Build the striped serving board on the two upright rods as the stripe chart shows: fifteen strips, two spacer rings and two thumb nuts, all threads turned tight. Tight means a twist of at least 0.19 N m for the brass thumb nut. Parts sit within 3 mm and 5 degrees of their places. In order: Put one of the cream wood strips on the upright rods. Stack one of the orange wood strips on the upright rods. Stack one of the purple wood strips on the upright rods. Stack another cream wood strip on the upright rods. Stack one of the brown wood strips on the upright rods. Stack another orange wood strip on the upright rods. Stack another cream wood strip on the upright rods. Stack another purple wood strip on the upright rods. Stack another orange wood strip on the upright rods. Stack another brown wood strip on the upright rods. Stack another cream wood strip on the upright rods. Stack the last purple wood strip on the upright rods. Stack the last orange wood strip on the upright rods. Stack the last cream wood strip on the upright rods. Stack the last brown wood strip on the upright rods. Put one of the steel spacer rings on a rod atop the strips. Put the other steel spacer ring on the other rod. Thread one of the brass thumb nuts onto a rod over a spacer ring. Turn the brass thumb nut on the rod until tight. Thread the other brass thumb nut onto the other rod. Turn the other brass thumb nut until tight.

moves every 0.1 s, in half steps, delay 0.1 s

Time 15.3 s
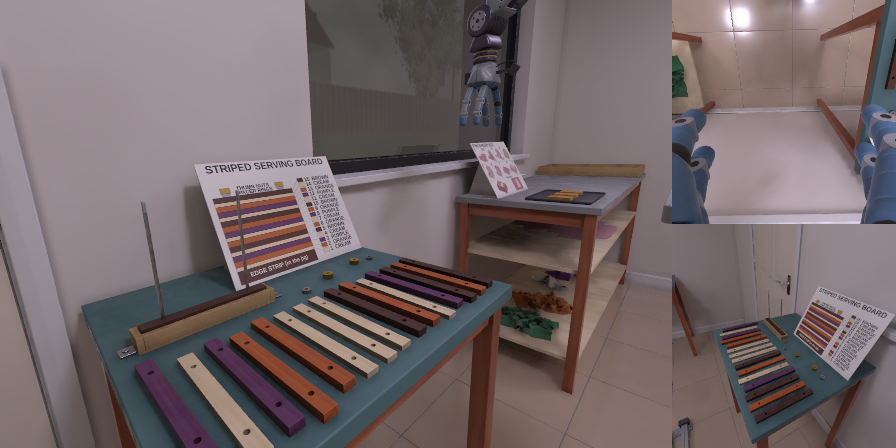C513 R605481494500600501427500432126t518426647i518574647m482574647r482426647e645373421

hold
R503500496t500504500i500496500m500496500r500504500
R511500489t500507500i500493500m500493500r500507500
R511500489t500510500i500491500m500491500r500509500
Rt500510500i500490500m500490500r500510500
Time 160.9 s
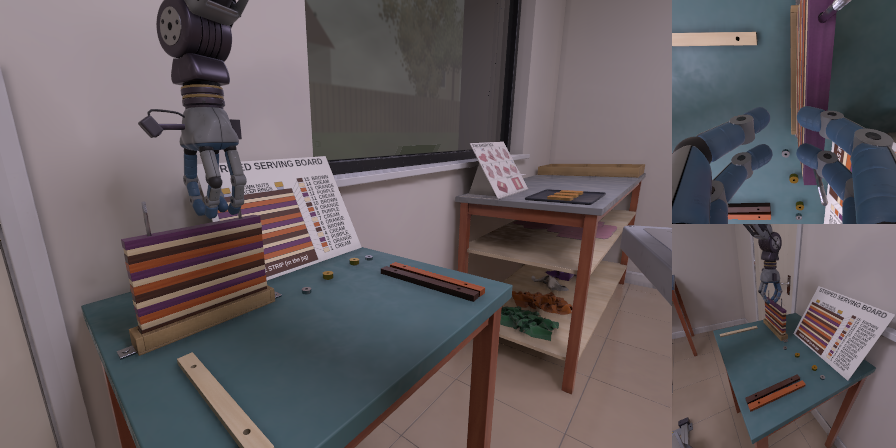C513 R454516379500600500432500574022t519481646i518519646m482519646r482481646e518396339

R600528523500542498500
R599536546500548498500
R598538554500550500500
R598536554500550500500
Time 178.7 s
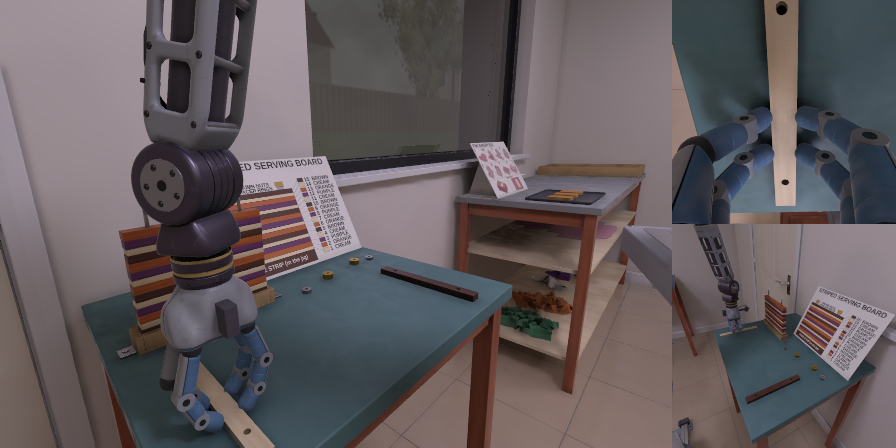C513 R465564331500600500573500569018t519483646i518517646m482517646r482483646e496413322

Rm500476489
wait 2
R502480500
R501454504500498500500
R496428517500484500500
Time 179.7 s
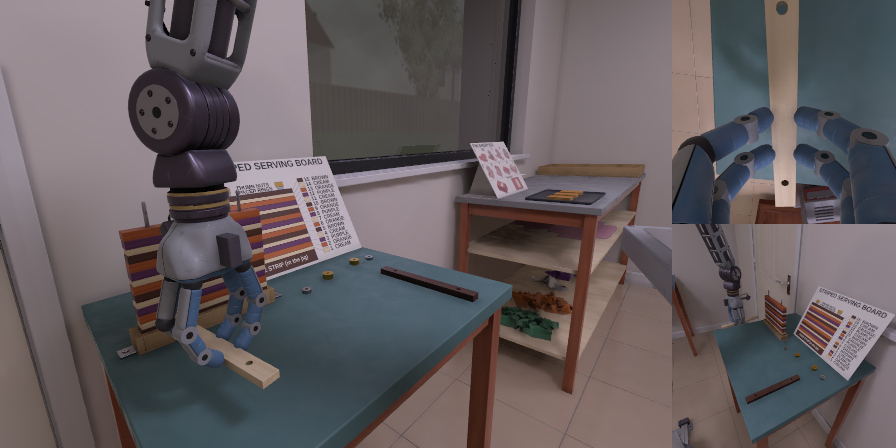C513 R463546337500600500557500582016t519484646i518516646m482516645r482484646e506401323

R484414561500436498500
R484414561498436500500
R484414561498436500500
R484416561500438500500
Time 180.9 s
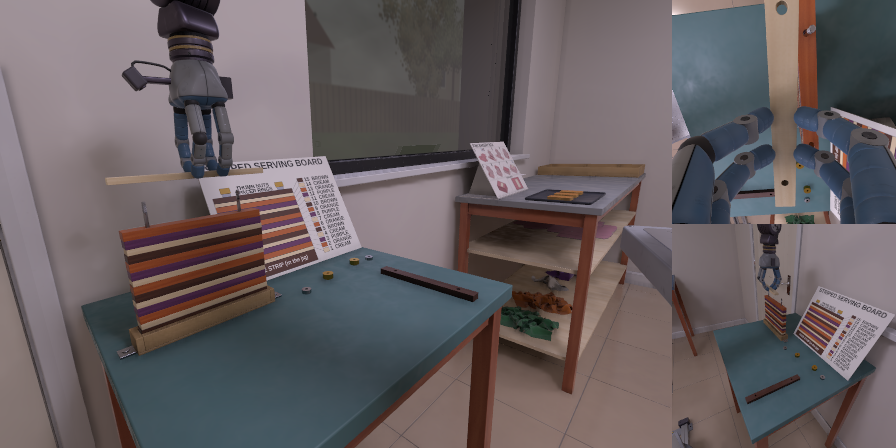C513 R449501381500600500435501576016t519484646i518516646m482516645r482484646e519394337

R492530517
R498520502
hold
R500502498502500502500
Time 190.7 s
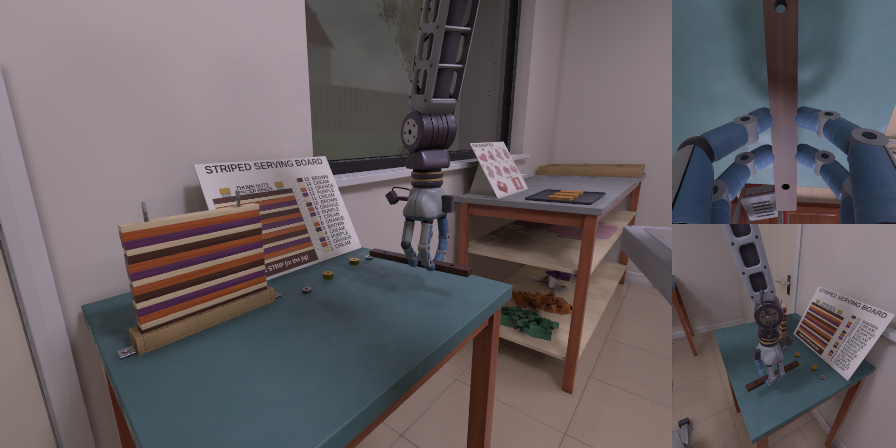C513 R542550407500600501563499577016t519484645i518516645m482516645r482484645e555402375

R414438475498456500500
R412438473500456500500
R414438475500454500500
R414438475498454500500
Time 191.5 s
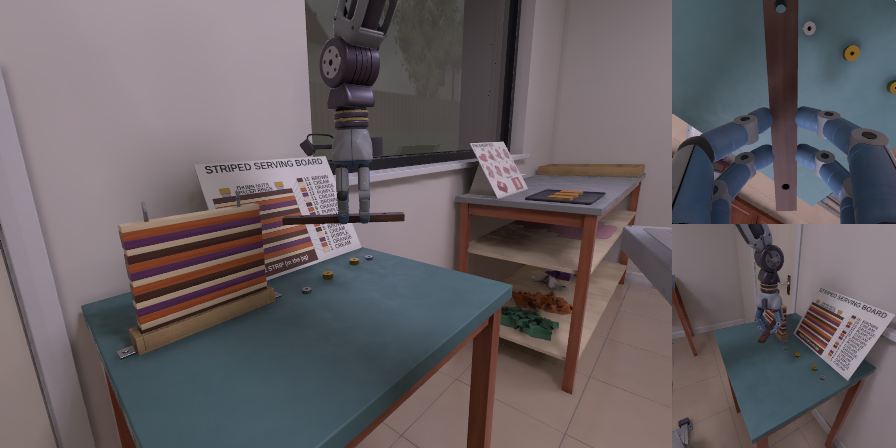C513 R505523396500600500502500600016t519485645i518516645m482516645r482485645e542387352

R412438475498454500500
R414438475498456500500
R412442475500456502500
R408446478500456502500
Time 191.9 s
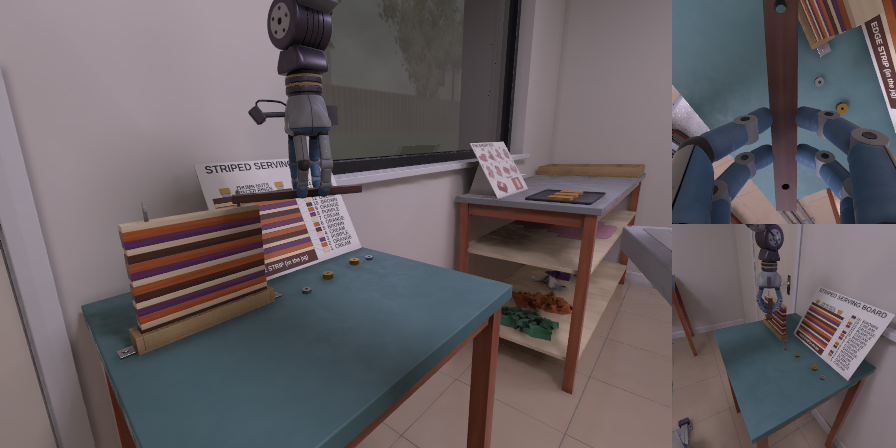C513 R487510391501600500469500595016t519485645i518516645m482516645r482485645e537384343

R403454480498460500500
R399464485498464500500
R394480492500468500500
R395494496500474500500
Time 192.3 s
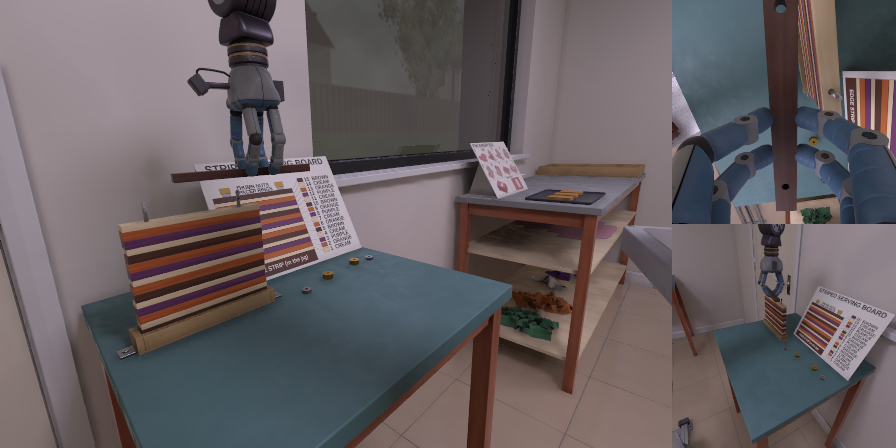C513 R466501387501600500443500582016t519485645i518516645m482516645r482485645e530387339

R403510501500480502500
R422518502500486502500
R452526502500492502500
R482528500
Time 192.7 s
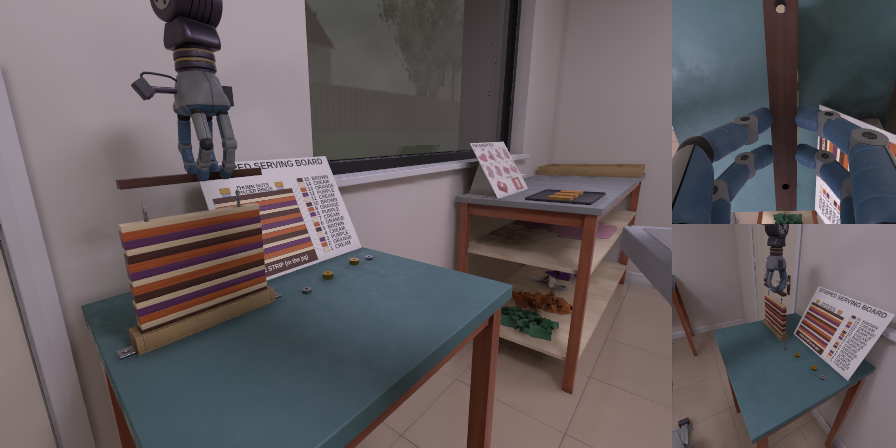C513 R446504387501600500432500573016t519485645i518516645m482516645r482485645e517399341

R498520500
hold
hold
hold
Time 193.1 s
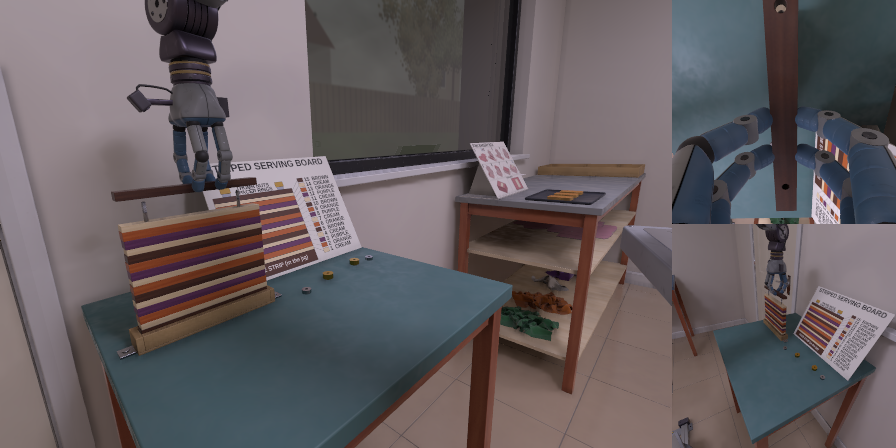C513 R446507387500600500432500573016t519485645i518516645m482516645r482485645e516400341

hold
R500502500
R500506500
R500510500
R500512500
R502512500498500502500
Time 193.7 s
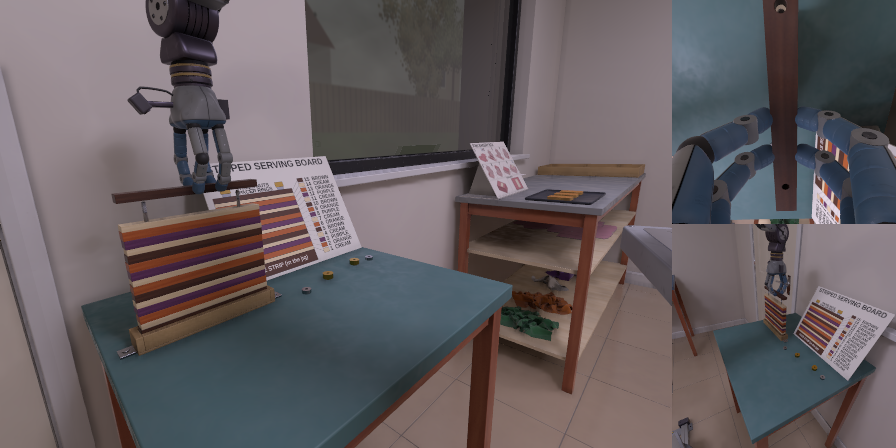C513 R446508387500600500432500573016t519485645i518516645m482516645r482485645e515400341

R502510500499500506500
R502510502501500506500
R502512500501498504500
R500512500
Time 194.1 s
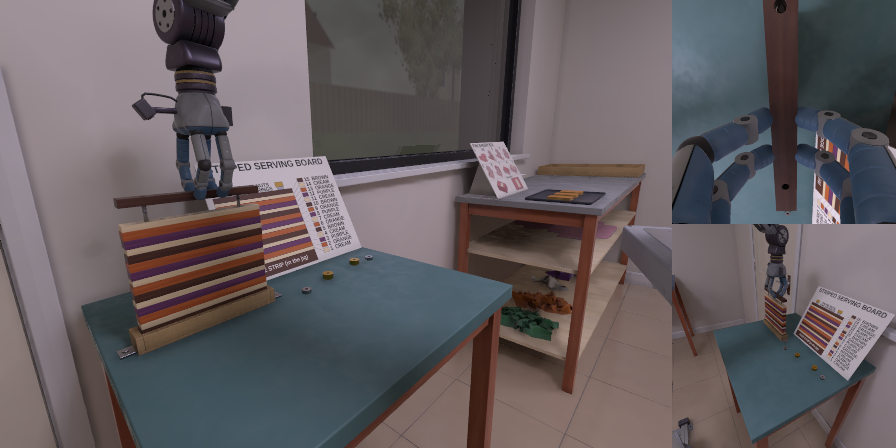C513 R446510387497600500432498573016t519485645i518516645m482516645r482485645e516400342

R502510500
R500512500
R500512500
R500508500
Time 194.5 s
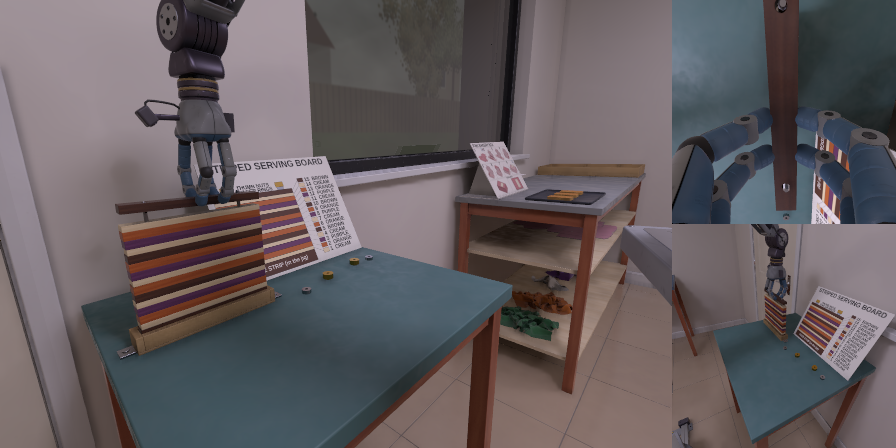C513 R446513387496600500431497573016t519485645i518516645m482516645r482485645e516401342

hold
hold
R500504500499500496500
R498508500501500492500
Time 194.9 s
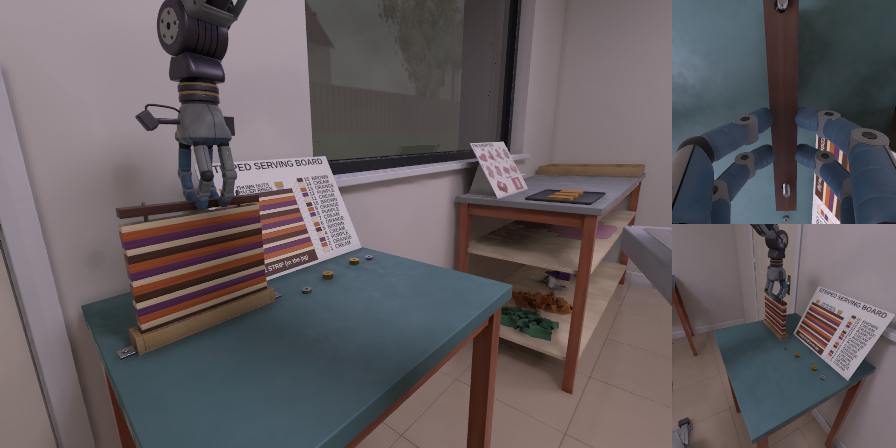C513 R446514387496600500431498573016t519485645i518516645m482516645r482485645e515401343

R498512498
R500510498500500498500
R500506500
hold
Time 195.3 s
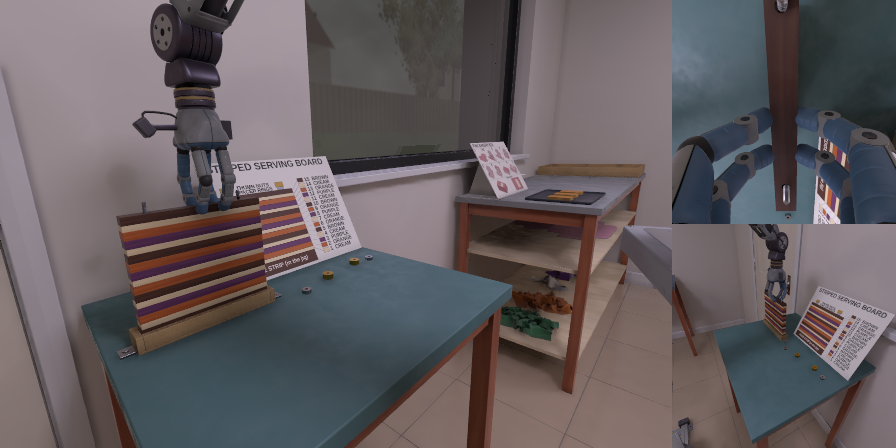C513 R446516387500600500431500573016t519485645i518516645m482516645r482485645e513403343

hold
Rt500516493i500474488m500474488r500526488
Rt500509498i500481493m500481493r500519493
Rt500486506i500506504m500506504r500494504
Rt500460506i500534506m500533506r500467506
Rt500454503i500552502m500553502r500448502
Rt500462496i500542498m500542498r500458498
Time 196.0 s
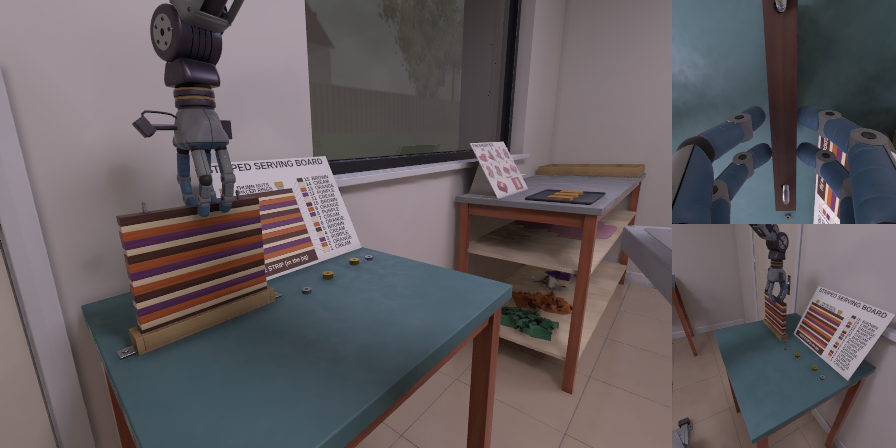C513 R446516387500600500431500573042t519468652i518525650m482525650r482475650e513403343

Rt500479494i500528494m500529494r500471494
Rt500489496
hold
Rt500497499
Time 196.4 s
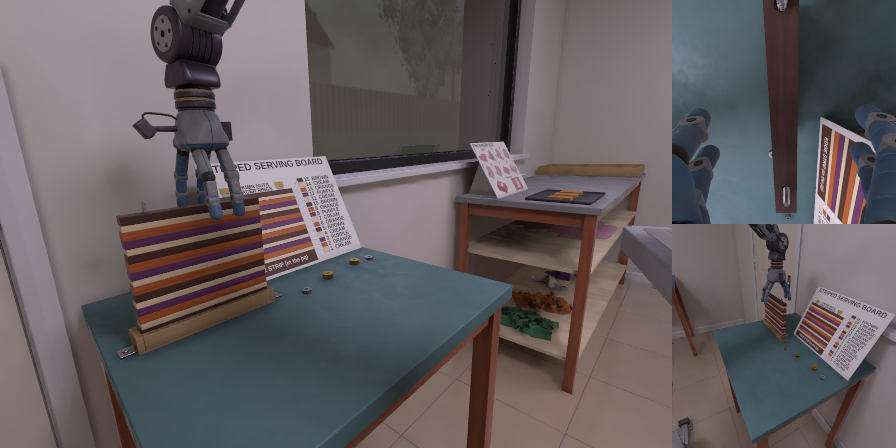C513 R446516387500600500431500573126t519428647i518571647m482572647r482429647e513404343

Rt500498500
Ri500501500
R500498500t500505500i500498500m500498500r500502500
R502480500t500509500i500494500m500494500r500505500
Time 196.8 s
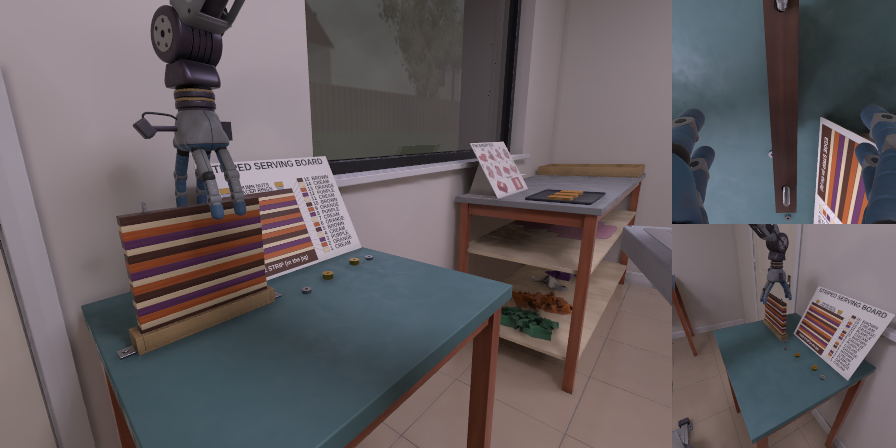C513 R446516387500600500431500573126t519425647i518573646m482574646r482426647e513403343

R506460503t500511500i500491500m500491500r500508500
R524452517500498500500t500510500i500490500m500490500r500510500
R545456532500494500500t500508500i500490500m500490500r500510500
R560466543500492500500t500506500i500489500m500490500r500510500
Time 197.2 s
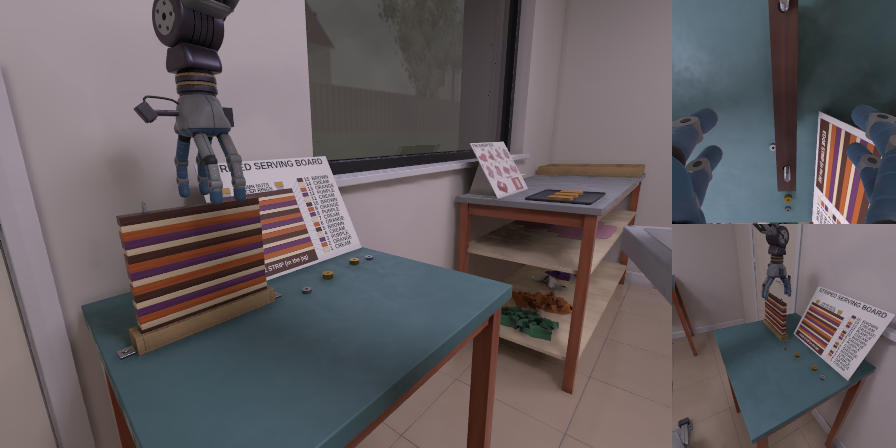C513 R450508389500600500430500572107t519439647i518562647m482563647r482437647e519398343

R566478546500492500500t500505500i500489500m500490500r500510500
R571494547500492498500t500505500i500489500m500489500r500511500
R571500547500492498500t500506500i500489499m500489500r500511500
R569516547500490500500t500507500i500489494m500489495r500511496
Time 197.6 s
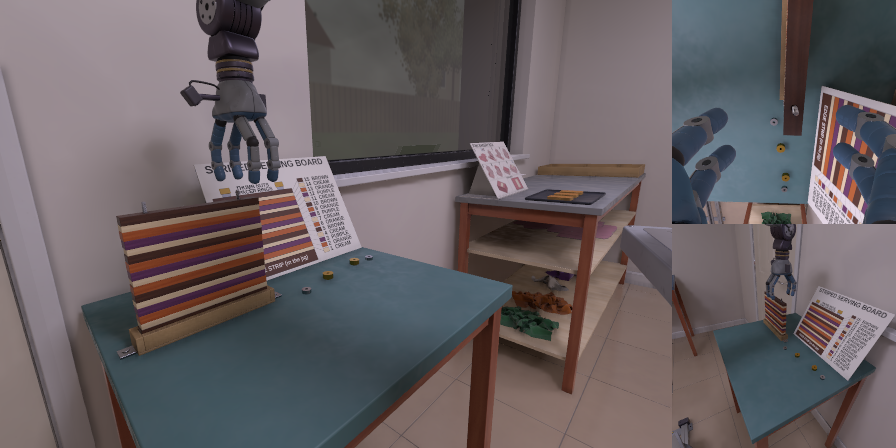C513 R462504398500600500427500568089t519446647i518550647m482552647r482448647e525394346

R564532544500490500500t500508500i500489489m500489490r500511491
R555550537500492500500t500508497i500489486m500489486r500511487
R544564531500494500500t500508494i500490490m500490489r500510488
R535574524500494500500t500508491i500490495m500490494r500509493
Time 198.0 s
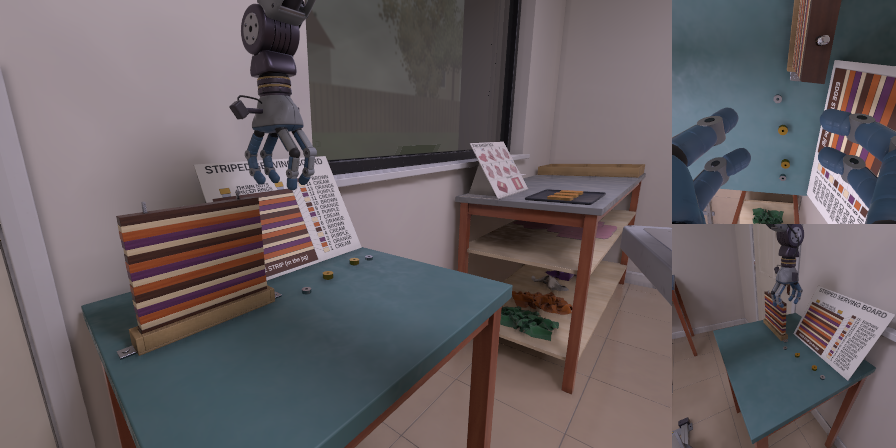C513 R476511407500600500422500563063t519455646i518535636m482536637r482464638e530394352

R524580517502494500500t500509488i500490498m500490497r500510496
R518584512502496498500t500509490i500494499m500494499r500509499
R513586508500496500500t500509494i500495500m500495500
R513586508500496500500t500507498m500497500
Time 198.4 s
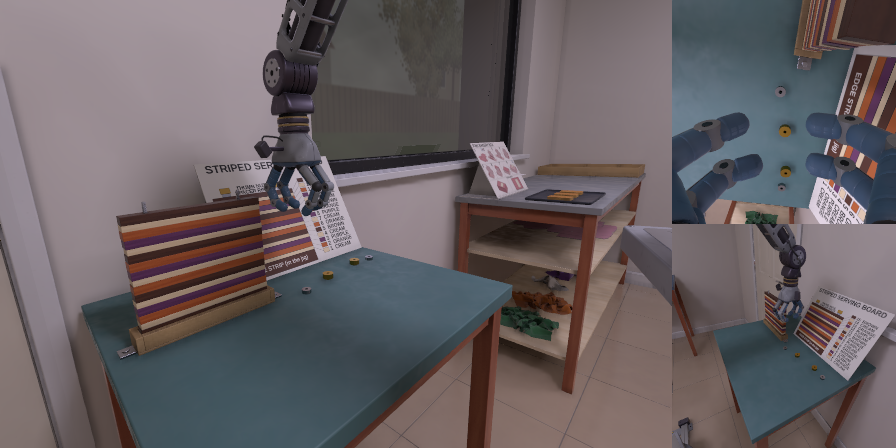C513 R482527411500600500420500560040t519467633i518524631m482524631r482476631e528402359

R513584508500496500500t500506499
R511582509500496500500t500505500
R511580507t500504499i500499499m500499499r500501499
R509566505502498500500t500505498i500493497m500494497r500507497
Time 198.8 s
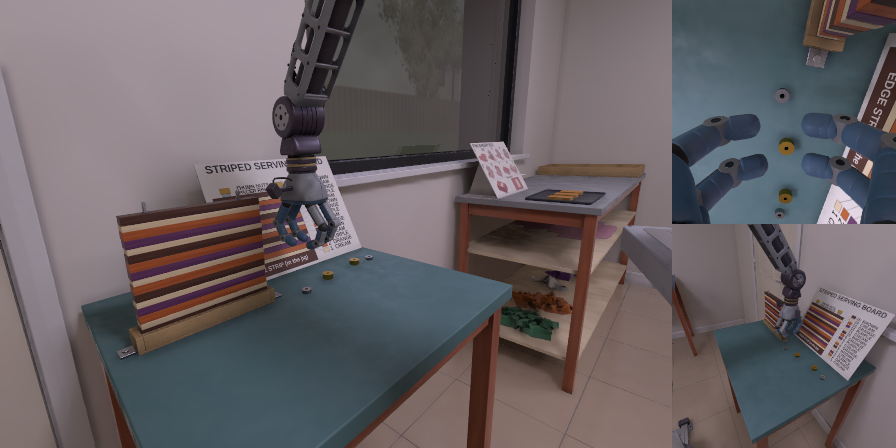C513 R484546413500600499418501557029t519476631i518521631m482522631r482479631e525412366

R504546501t500502500i500501500m500499500r500501500
R500522500t500503500i500496499m500495499r500505499
R500508500t500499501i500503501m500502501r500497501
Rm500502501r500497501
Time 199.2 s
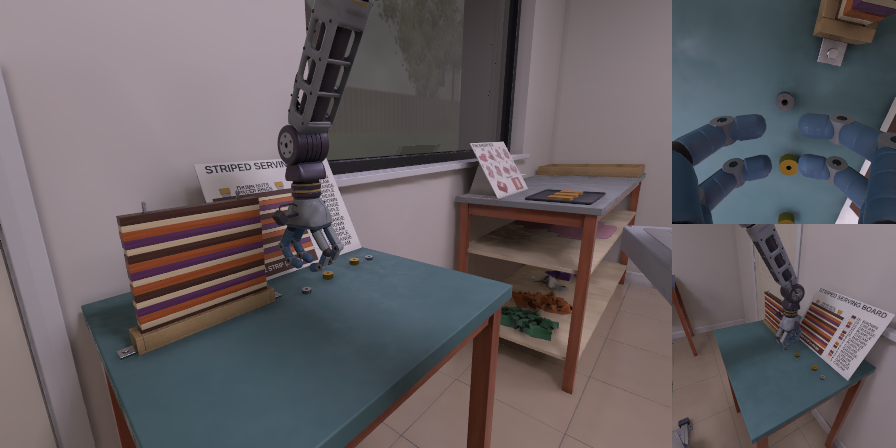C513 R485556413501600500418501557023t519480630i518519630m482519629r482482630e523419369

Ri500503501
R500502500m500502501
R498522498
R498542498
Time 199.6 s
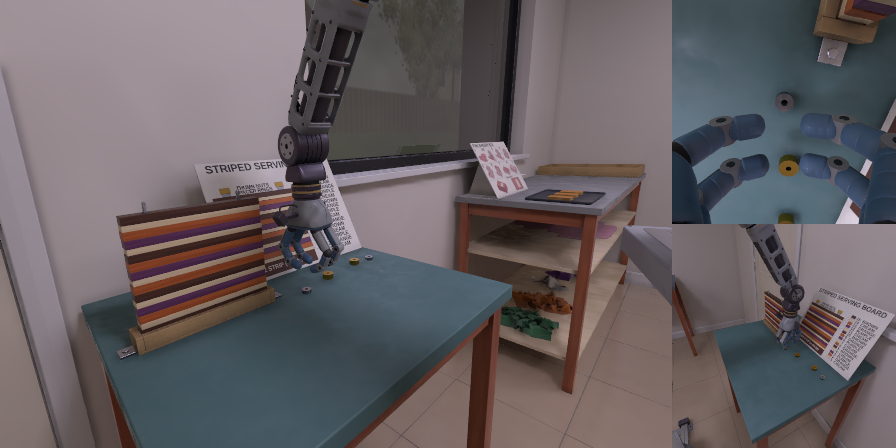C513 R485556413500600500418500557026t519479631i518520630m482520630r482479630e523419369

R498550498
R500546500
R500536500
R500522500
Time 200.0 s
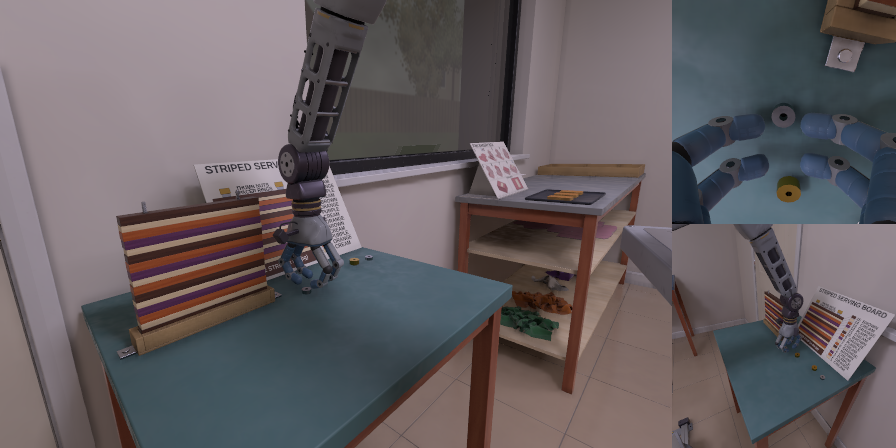C513 R485567413501600500418501557026t519479631i518521630m482521631r482479630e520428372

R500510500
hold
hold
Rt500504500i500497500m500497500r500503500
Rt500506500i500495500m500495500r500505500
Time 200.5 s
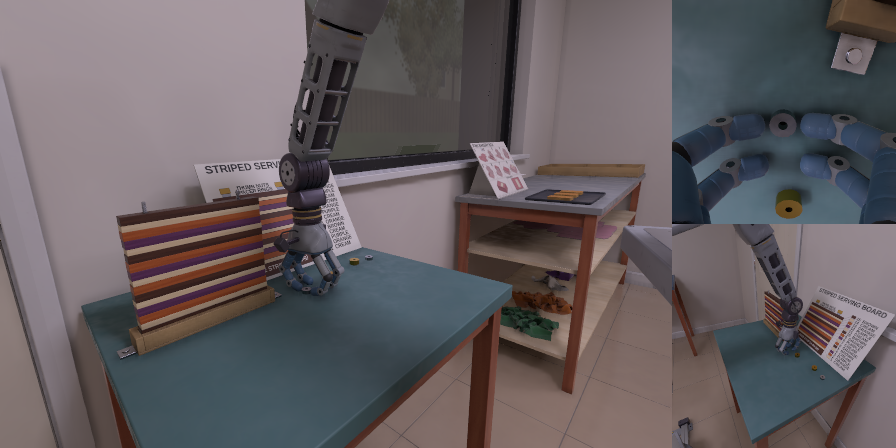C513 R485569413500600500418500557026t519479630i518520630m482521630r482479630e520428372

hold
Rt500503500i500496500m500496500r500505500
Rt500498500i500501500m500496500r500505500
Rt500499499i500498499m500499499r500501499
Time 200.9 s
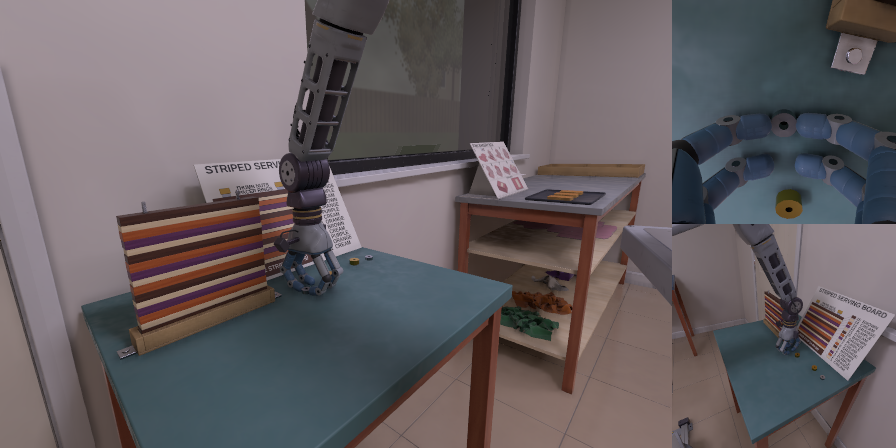C513 R485569413500600500418500557017t519484631i518517630m482516630r482484630e520428372

R500504500t500501499i500495498m500497498r500503498
Rt500503499i500494498m500496498r500503498
Rt500504499i500494498m500495498r500504498
R500500500t500505499r500503499
